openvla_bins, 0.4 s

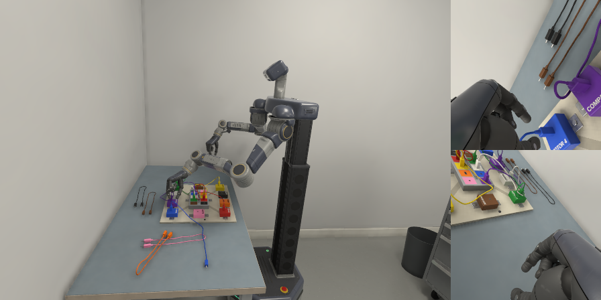R -90 31 1792, 4 98 17, -75 14 -65, 13, tips 15 27 124, 15 67 125, 6 44 74, -10 40 66, -21 39 60. L -267 240 1247, -4 97 -23, 99 7 11, 10, tips 15 -29 124, 15 -66 126, 6 -43 74, -10 -41 65, -22 -39 59. Base. Camera 1485, 5 -96 -27

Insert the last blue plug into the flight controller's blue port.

128 128 128 128 128 128 35 128 128 128 128 128 128 128 128 128 128 128 128 128 128 128 131 90 115 208 134 131 28 128 128 128 128 128 128 128 128 128 128 128 129 128 128 128 128 128 128
